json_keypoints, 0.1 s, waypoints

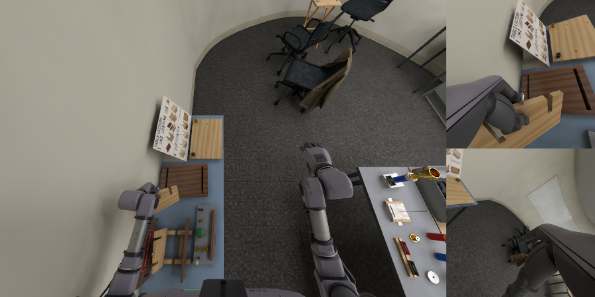R 431 -373 475, 20 -32 -93, 98 13 16, 96, tips 15 -12 123, 26 105 124, 5 106 125, -16 106 122, -40 102 103. L 301 346 278, -25 -25 -94, -79 -51 35, 5, tips 16 -35 124, 21 -56 127, 5 -54 125, -11 -51 122, -29 -50 109. Base. Head 0 67. Camera 218 0 1103, 39 0 -92, 0 -100 0
{"right": {"points": [407.1, -335.2, 586.4, 374.2, -380.7, 465.6, 487.6, -365.4, 484.6], "thumb": [15.0, -12.1, 123.0], "index": [25.9, 105.5, 124.4], "middle": [5.0, 106.4, 125.3], "ring": [-16.1, 106.2, 121.7], "little": [-39.7, 102.0, 103.2]}, "left": {"points": [330.6, 376.2, 390.4, 290.7, 340.0, 282.4, 310.5, 353.0, 273.7], "thumb": [15.7, -34.7, 124.4], "index": [21.1, -55.7, 126.8], "middle": [5.0, -54.1, 125.0], "ring": [-11.1, -51.4, 121.8], "little": [-28.6, -49.7, 108.9]}, "base": [0.0, 0.0, 0.000], "head": [0.000, 1.169]}

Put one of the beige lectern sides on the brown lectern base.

{"right": {"points": [407.0, -335.4, 586.5, 374.1, -380.9, 465.6, 487.5, -365.5, 484.6], "thumb": [15.0, -12.0, 123.1], "index": [25.9, 105.4, 124.4], "middle": [5.0, 106.3, 125.3], "ring": [-16.1, 106.2, 121.8]}, "left": {"points": [337.5, 383.4, 387.0, 314.9, 349.4, 273.7, 329.5, 362.1, 268.7], "thumb": [22.1, -81.7, 95.4], "index": [18.1, -24.6, 110.6], "middle": [5.0, -43.1, 119.5], "ring": [-10.1, -42.4, 117.1], "little": [-28.7, -47.9, 108.1]}, "head": [0.002, 1.169]}
